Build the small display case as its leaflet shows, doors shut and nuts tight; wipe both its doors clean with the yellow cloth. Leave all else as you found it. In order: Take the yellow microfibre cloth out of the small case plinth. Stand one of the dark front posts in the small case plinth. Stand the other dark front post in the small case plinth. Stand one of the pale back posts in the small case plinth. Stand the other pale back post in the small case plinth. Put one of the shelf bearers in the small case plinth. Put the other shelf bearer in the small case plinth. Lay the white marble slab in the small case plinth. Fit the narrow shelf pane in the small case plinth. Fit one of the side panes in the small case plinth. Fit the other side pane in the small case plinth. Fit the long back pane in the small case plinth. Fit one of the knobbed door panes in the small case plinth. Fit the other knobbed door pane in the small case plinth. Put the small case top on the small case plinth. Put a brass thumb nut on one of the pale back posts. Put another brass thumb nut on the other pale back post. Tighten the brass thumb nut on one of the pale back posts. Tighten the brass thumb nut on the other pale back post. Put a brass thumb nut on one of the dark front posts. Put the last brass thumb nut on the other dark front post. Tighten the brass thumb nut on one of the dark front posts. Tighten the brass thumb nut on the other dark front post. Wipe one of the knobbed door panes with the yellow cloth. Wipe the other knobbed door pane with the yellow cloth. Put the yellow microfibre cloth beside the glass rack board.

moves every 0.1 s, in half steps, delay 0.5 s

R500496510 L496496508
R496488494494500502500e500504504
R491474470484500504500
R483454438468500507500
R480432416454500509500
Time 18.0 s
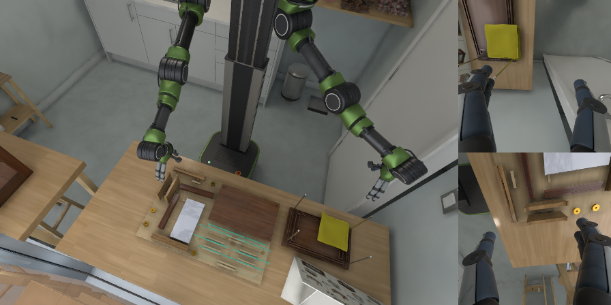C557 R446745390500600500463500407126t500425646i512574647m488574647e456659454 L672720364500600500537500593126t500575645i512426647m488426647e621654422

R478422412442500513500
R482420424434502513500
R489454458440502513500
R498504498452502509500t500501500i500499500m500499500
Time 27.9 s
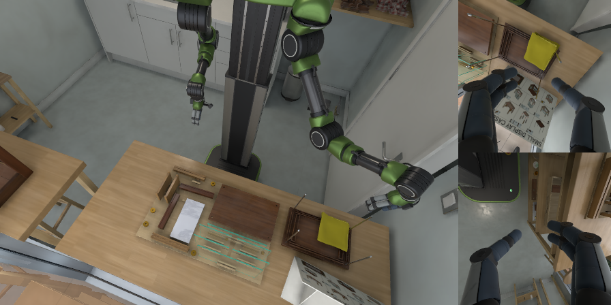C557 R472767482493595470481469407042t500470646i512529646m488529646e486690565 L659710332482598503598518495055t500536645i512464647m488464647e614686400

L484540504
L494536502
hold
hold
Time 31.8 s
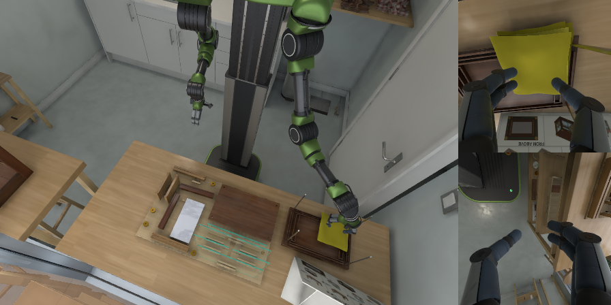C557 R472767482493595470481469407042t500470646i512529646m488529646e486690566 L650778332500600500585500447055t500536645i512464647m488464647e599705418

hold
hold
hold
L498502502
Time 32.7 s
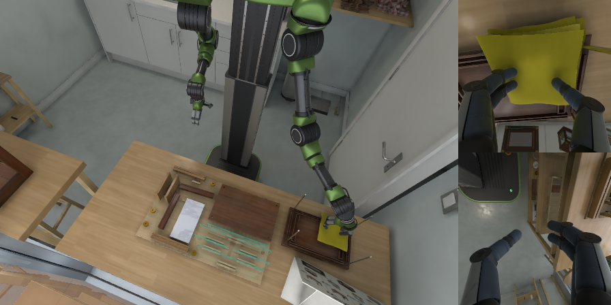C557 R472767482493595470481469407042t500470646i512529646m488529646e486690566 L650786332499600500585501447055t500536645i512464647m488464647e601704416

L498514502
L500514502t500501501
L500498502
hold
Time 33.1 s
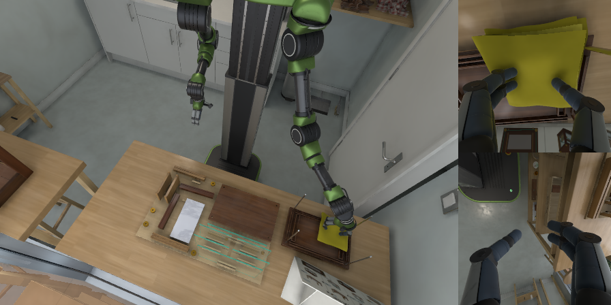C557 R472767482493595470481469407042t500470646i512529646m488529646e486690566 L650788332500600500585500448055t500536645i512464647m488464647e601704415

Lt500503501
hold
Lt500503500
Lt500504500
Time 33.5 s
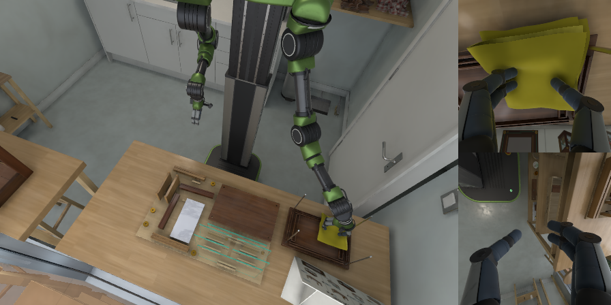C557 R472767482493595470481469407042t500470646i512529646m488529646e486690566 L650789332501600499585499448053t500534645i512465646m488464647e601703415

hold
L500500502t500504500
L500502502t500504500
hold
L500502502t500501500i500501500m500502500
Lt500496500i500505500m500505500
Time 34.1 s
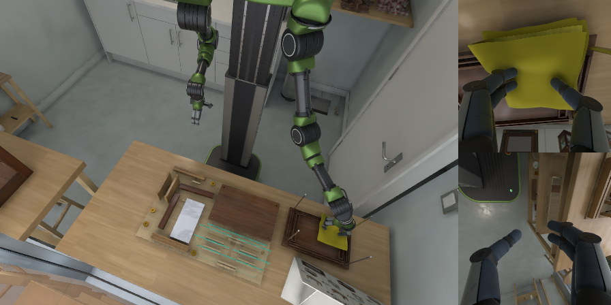C557 R472767482493595470481469407042t500470646i512529646m488529646e486690566 L650789332500600499585499448054t500535646i512465646m488464647e601703415

L500504502t500495500
Li500505500m500505500
L500502502t500495500i500505500m500505500
Lt500495500i500505500m500505500
L500502502i500505500m500505500
Lt500495500i500505500m500505500
Lt500496500i500505500m500505500
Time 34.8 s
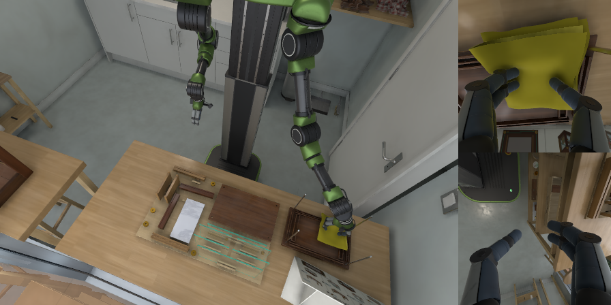C557 R472767482493595470481469407042t500470646i512529646m488529646e486690565 L650789332500600499585499448047t500532645i512468646m488468647e601703415

L500502502t500496500i500505500m500505500
Lt500495500i500505500m500505500
Li500505500m500505500
L500502502t500495500i500504500m500505500
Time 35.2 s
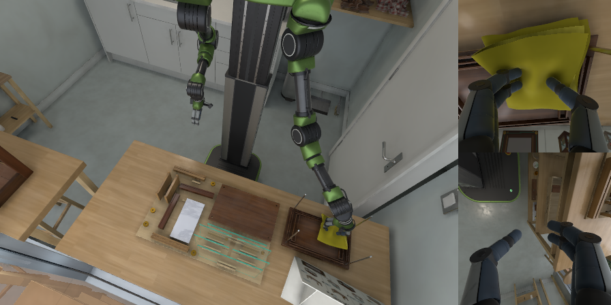C557 R472767482493595470481469407042t500470646i512529646m488529646e486690565 L650789332500600500585500448037t500527645i512472646m488473647e601703415

Lt500495500i500504500m500506500
Lt500495500i500504500m500506500
L500502502t500495500i500504500m500506500
Lt500495500i500504500m500506499
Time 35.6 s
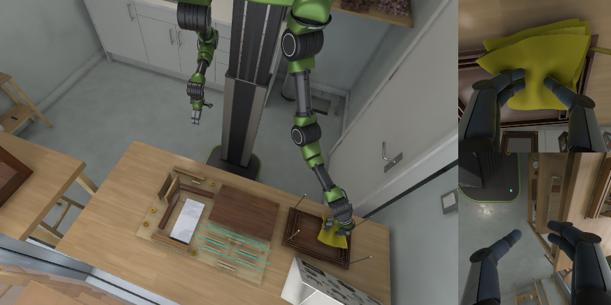C557 R472767482493595470481469407042t500470646i512529646m488529646e486690566 L650790332500600500585500448027t500522645i512477646m488478647e601703414

Lt500495500i500504500m500506499
Lt500494499i500504500m500506499
L500504502t500494499i500505500m500506499
Lt500499499i500505500m500506499
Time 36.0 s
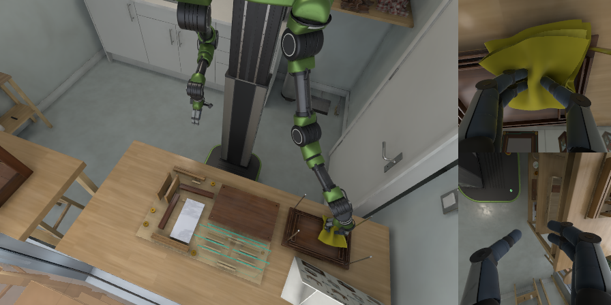C557 R472767482493595470481469407042t500470646i512529646m488529646e486690566 L650790332500600500585500448018t500517646i512481646m488484647e601703414

Li500505500m500502499
L500502502i500506499
Li500506499
Lt500499500i500506500
L500504502i500506500
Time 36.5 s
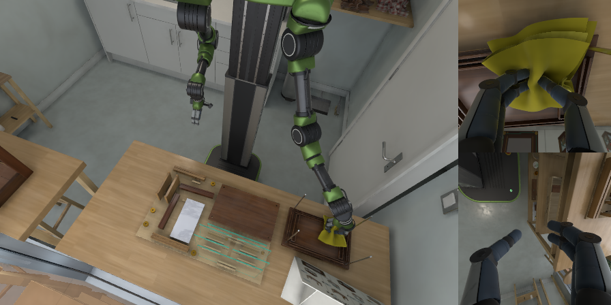C557 R472767482493595470481469407042t500470646i512529646m488529646e486690565 L650790332500600499585499448011t500514646i512484647m488487647e601703414

Lt500492497i500506498m500507498
Lt500480491i500514493m500515494
L500502502t500471484i500521488m500522489
Lt500472484i500522489m500522489
hold
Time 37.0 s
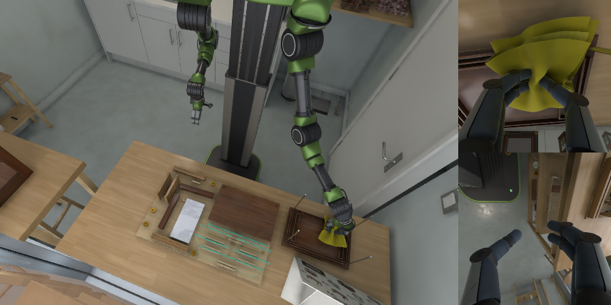C557 R472767482493595470481469407042t500470646i512529646m488529646e486690566 L650790332500600500585499448012t500516646i512487648m488487647e601703414

Li500521490
hold
hold
L498486502
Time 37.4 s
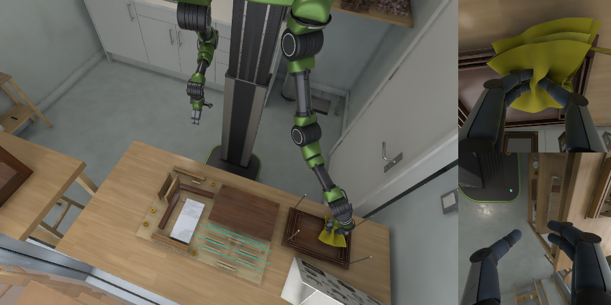C557 R472767482493595470481469407042t500470646i512529646m488529646e486690565 L650790332500600499585499448007t500513645i512489646m488490646e601703414

L498470502
L498450502
L500432502
L500420502
L500414502
L498412502
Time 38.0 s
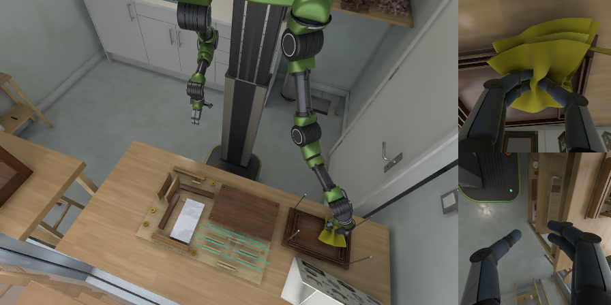C557 R472767482493595470481469407042t500470646i512529646m488529646e486690566 L650789332500600500585500448006t500513645i512490646m488490646e601703414

L498412502
L498410502
L496414502
L478426502504502502500
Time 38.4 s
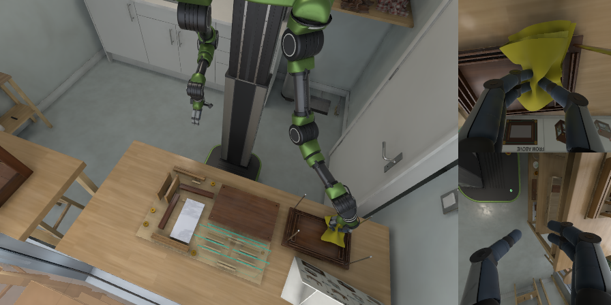C557 R472767482493595470481469407042t500470646i512529646m488529646e486690565 L650779332500600499585499448006t500513645i512490646m488490646e600705418

L454442501506504504500
L420458500510504508500
L390468500512506510500
L362474501514504510500
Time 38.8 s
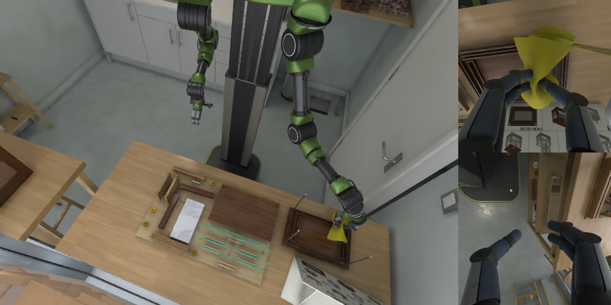C557 R472767482493595470481469407042t500470646i512529646m488529646e486690565 L650765332500600499585499448006t500513645i512490646m488490646e599706420

L340476503516504508500
L326474506516502506500
L318472510516502504500
L316472516516500502500
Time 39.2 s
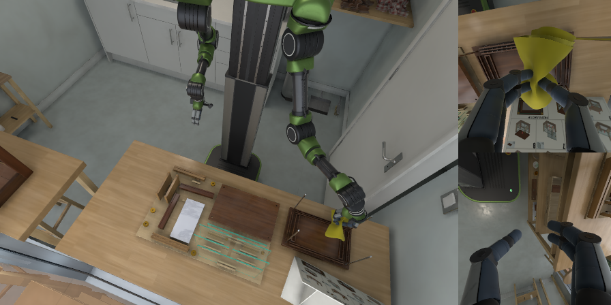C557 R472767482493595470481469407042t500470646i512529646m488529646e486690565 L642756332498600502584503446006t500513645i512490646m488490646e597707420

L316470518514498502500
L319468522510498500500
L329466522508496498500
L351470523
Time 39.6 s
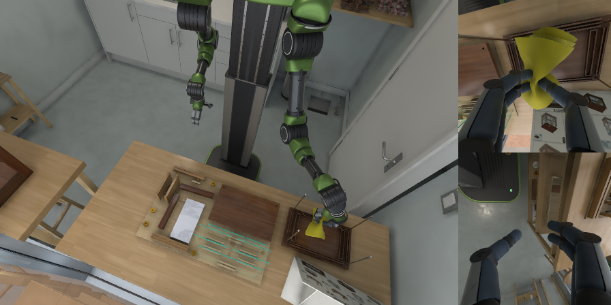C557 R472767482493595470481469407042t500470646i512529646m488529646e486690565 L617752332494599511583511445006t500513644i512489646m488490646e589708419

L382474522502496498500
L426482516
L464490509
hold
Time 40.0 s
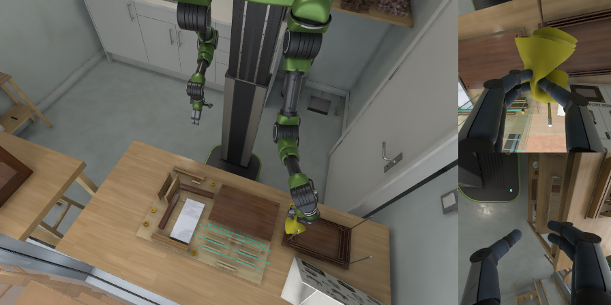C557 R472767482493595470481469407042t500470646i512529646m488529646e486690565 L587747334493598517583515446006t500513644i512489646m488490646e579708418

L498498502
hold
hold
hold
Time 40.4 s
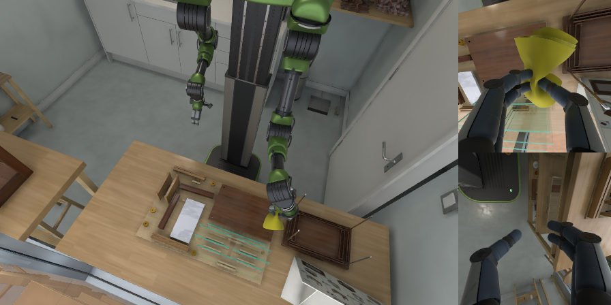C557 R472767482494595470481469407042t500470646i512529646m488529646e486690565 L569744337495598518584514448006t500513644i512489646m488490646e572707418

hold
B500494495
B501483486
B502471476
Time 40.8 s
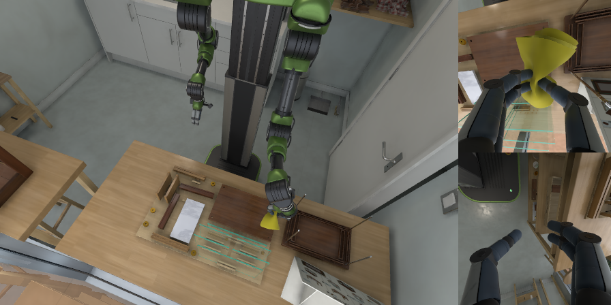C557 R472767482493595470481469407042t500470646i512529646m488529646e486690566 L568743337494598519584515448006t500513644i512489646m488490646e571707418

B503459466
B503449458
B503442453
B502439450
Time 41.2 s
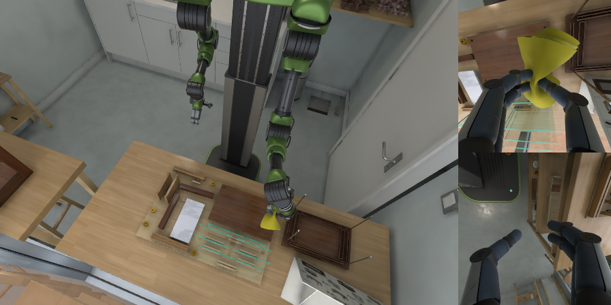C557 R471767483493595470480469407042t500470646i512529646m488529646e485690566 L566744336494598519584515447006t500513644i512489646m488490646e570707418

B502439448
B502441450
B502446455
B502454461
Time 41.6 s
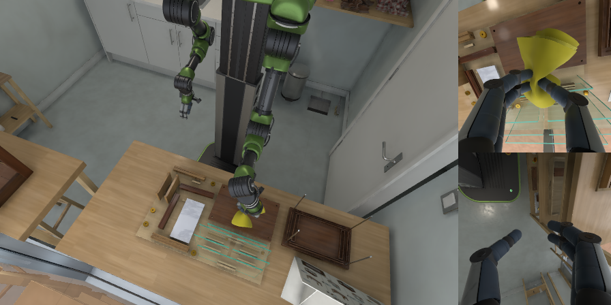C557 R452767495490595471470469410042t500470646i512529646m488529646e478690574 L530744339496598519578515439006t500513644i512489646m488490646e547707419

B502464469
B501476479
B501489490
hold
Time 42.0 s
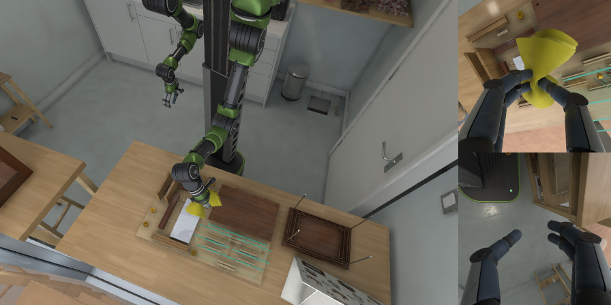C557 R427767516486595472457469415042t500470646i512529646m488529646e464690591 L482743351499598520568515428006t500513644i512489646m488490646e511707427

hold
hold
Lt500474486
hold
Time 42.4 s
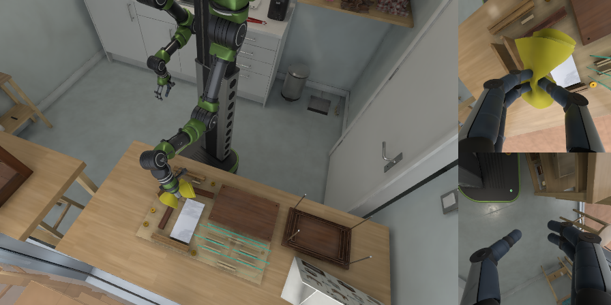C557 R415767529484595473450469419042t500470646i512529646m488529646e457690602 L456743360501598519562514423006t500513644i512489646m488490646e488707434

hold
hold
hold
hold
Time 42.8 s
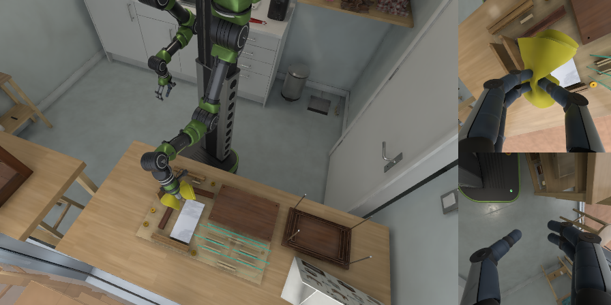C557 R417767527483595474450469419042t500470646i512529646m488529646e457690602 L458744358500598520562515423006t500513644i512489646m488490646e488707434

hold
hold
hold
hold
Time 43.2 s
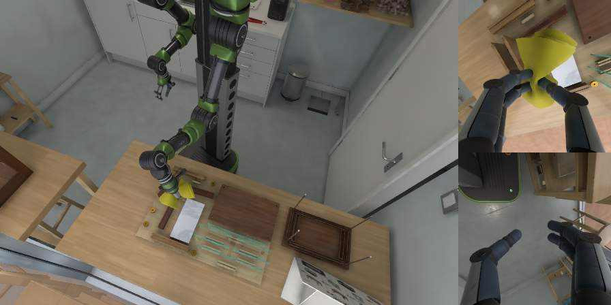C557 R416767528484595474450469419042t500470646i512529646m488529646e457690602 L457743359501598520562515423006t500513644i512489646m488490646e487707434

hold
L476494513498500500500
L447490529496498500500
L411488550494498500500
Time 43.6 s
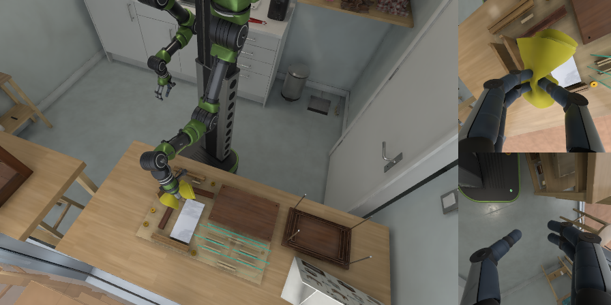C557 R416767528484595474450469419042t500470646i512529646m488529646e457690602 L457743359501598520562515423006t500513644i512489646m488490646e487707434

L385488570490496502500
L366494589488496502500
L360504603488494502500
L370524615488496500500
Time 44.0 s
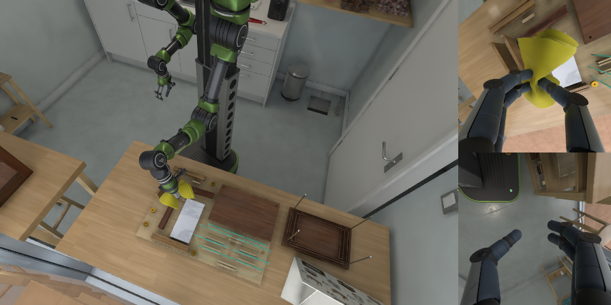C557 R416767528484595474450469419042t500470646i512529646m488529646e457690602 L456743360501598519562515423006t500513644i512489646m488490646e487707434

L383546622488496500500
L399566628486500498500
L409574628486502500500
L424576618488504500500
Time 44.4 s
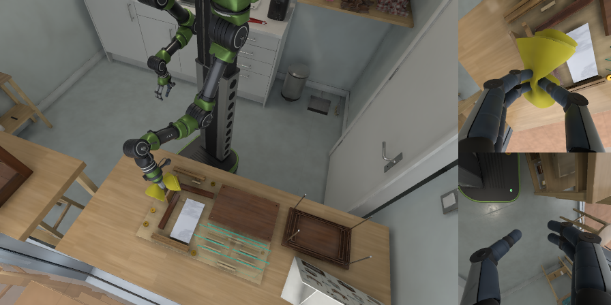C557 R416767528484595474450469419042t500470646i512529646m488529646e457690602 L437742370500599514564511424006t500513644i512489646m488490646e481707438

L436574605490506502500
L450568585492506504500
L463564567496506504500
L477564544
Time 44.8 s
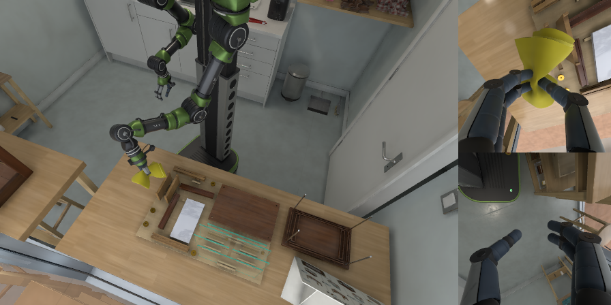C557 R416767528484595474450469419042t500470646i512529646m488529646e457690602 L417750389501600506565504424006t500513644i512489646m488490646e475708447

L489568524500504502500
L496574510
L500576502
L500576500
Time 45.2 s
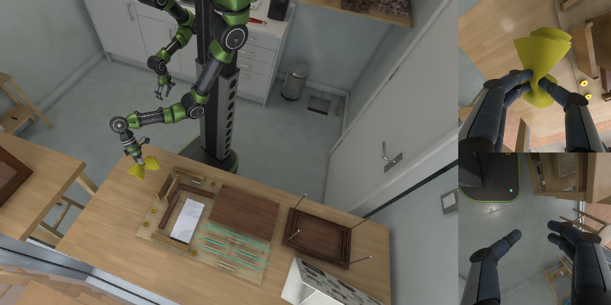C557 R416767528484595474450469419042t500470646i512529646m488529646e457690602 L406761405501600500563500422006t500513645i512490646m488491645e473709455

L502576500
L502574500
L502570502
L502560502
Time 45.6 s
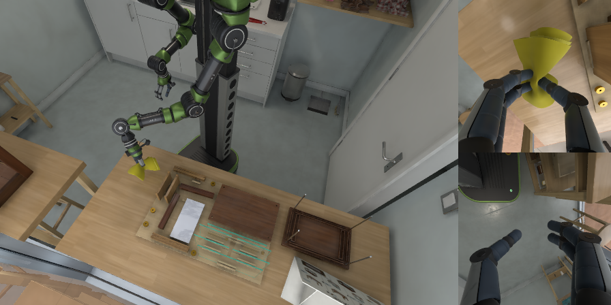C557 R416767528484595474450469419042t500470646i512529646m488529646e457690602 L404773409500600500562500421006t500513644i512490646m488491645e472709457

L502548502
L502530500
hold
hold
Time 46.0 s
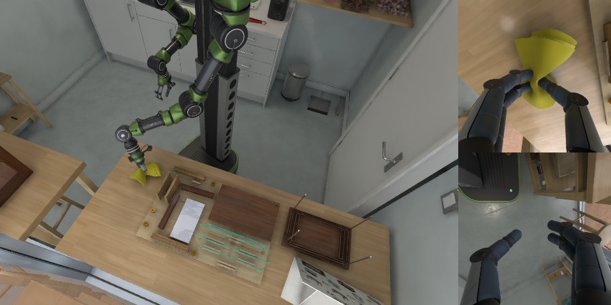C557 R416767528484595474450469419042t500470646i512529646m488529646e457690602 L404785409500600500562500421006t500513644i512490646m488491645e470708456

hold
hold
Lt500478488i500516492m500515493
Lt500499498i500497499m500495500
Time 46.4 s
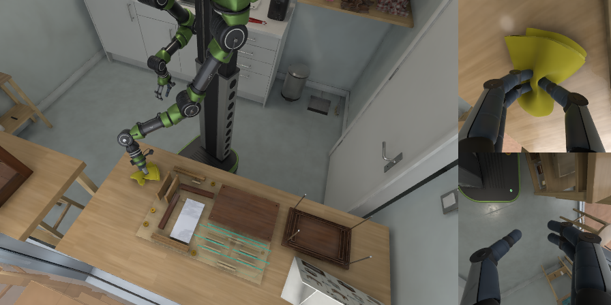C557 R416767528484595474450469419042t500470646i512529646m488529646e457690602 L404793409500600500562500421006t500513644i512490646m488491645e467706455

Lt500524501i500474501m500474502
Lt500532502i500471502m500471502
Lt500535501i500468500m500467500
Lt500526498i500483499m500482499
Lt500517497
Lt500504499m500499500
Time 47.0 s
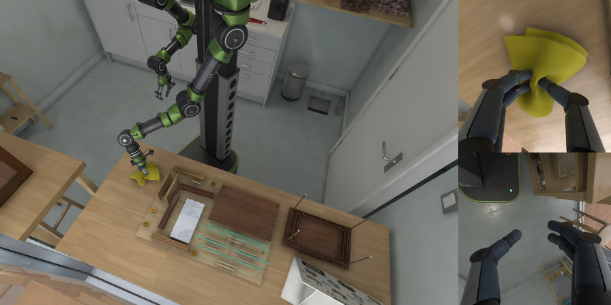C557 R416767528484595474450469419042t500470646i512529646m488529646e457690602 L404793409500600500562500421010t500514644i512487646m488487646e467706455

Lt500494501
Lt500491501
Lt500493501
hold
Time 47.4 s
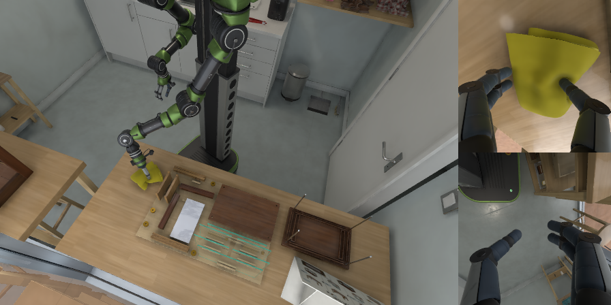C557 R416767528484595474450469419042t500470646i512529646m488529646e457690602 L404793409500600500561500421080t500552645i512455647m488455647e467706455

hold
hold
hold
hold
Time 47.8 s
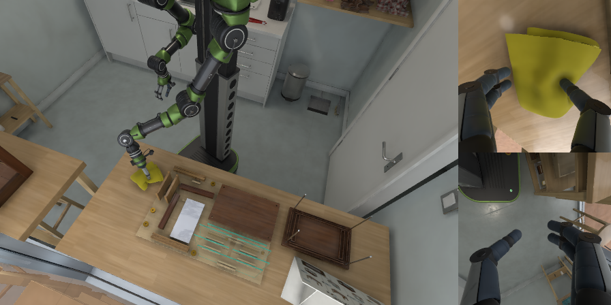C557 R416767528484595474450469419042t500470646i512529646m488529646e457690602 L404793409500600500561500421077t500549645i512454646m488455647e467706455

L502500500
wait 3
L502486500
L502472500
L504452500
L504438502
L504426502
L502420502t500496500i500504500m500504500
L502418502t500488500i500512500m500511500
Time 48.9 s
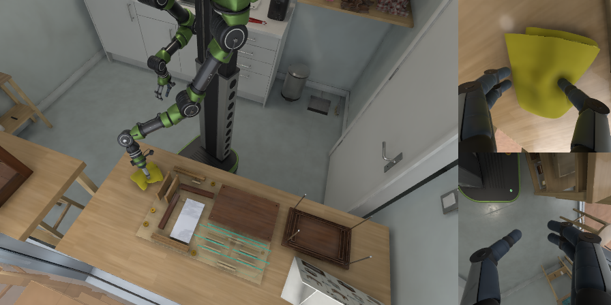C557 R416767528484595474450469419042t500470646i512529646m488529646e457690602 L404793409500600500561500421075t500547645i512454646m488455647e467706455

L502418500t500488500i500512500m500511500
L508420492498498498500t500488500i500512500m500512500
L520424478498494498500t500496500i500503500m500503500
L539428449496486496500t500492498i500506499m500507498
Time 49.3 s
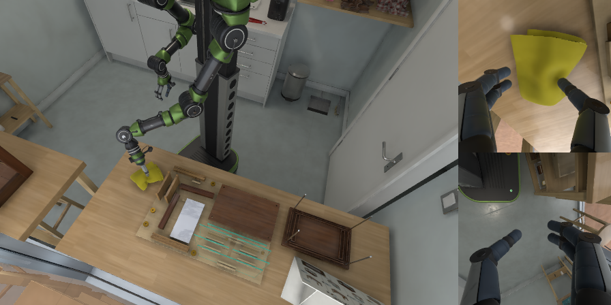C557 R416767528484595474450469419042t500470646i512529646m488529646e457690602 L404784409500600500561500421075t500547645i512454646m488455647e470708456

L558432417494480496500t500497500i500503500m500504499
L572436387490474496500t500496500i500505500m500505500
L581438370488470496500t500501501i500501501m500500501
L581442364486466498500t500489498i500508499m500508499
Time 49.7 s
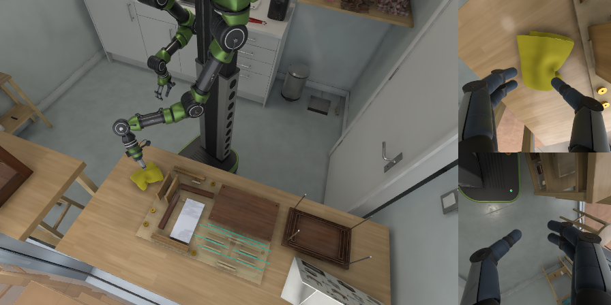C557 R416767528484595474450469419042t500470646i512529646m488529646e457690602 L404771409500600500562500421051t500534646i512466646m488466647e472709457

L579446370484466500500t500499500i500502500m500502500
L568454389484470502500t500494499i500505499m500506499
L558462413486474502500t500504501i500499501m500498501
L537474445
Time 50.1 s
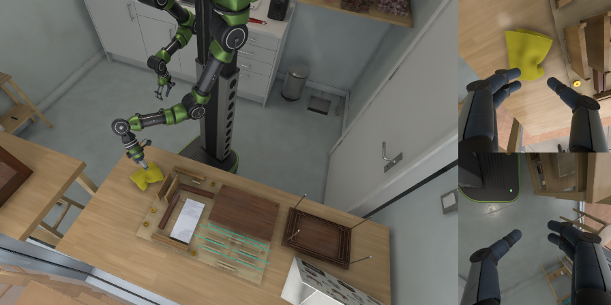C557 R416767528484595474450469419042t500470646i512529646m488529646e457690602 L412760398502600497569497427041t500529645i512471646m488471646e474709454

L521484472
Li500499500m500499500
hold
hold
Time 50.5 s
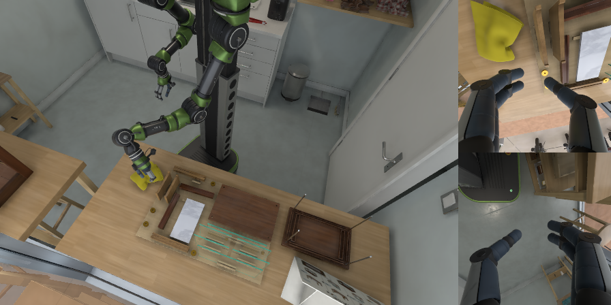C557 R416767528484595474450469419042t500470646i512529646m488529646e457690602 L424751377503599490581491442032t500524645i512475646m488475646e475708446

L502500502
R502508502e500510500 L502510502e500510500
R502526502e500526500 L502526502e500526500
R502546502e500544500 L502544502e500542500
